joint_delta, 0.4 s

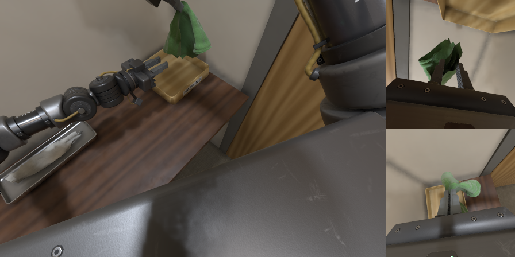R joints 129 -13 -139 75 -80 25 -140, 627 -162 332, 30 -56 -77, -88 -47 0, 2. L joints 65 25 -90 100 4 -14 67, 593 -77 182, 47 -87 -15, 88 48 0, 28. Torso joints 725. Base. Camera 110 -22 601, 43 -16 -89, -34 -94 0

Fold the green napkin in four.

R498501500502501497503501 L501501495500505501500500 T526 B500500500
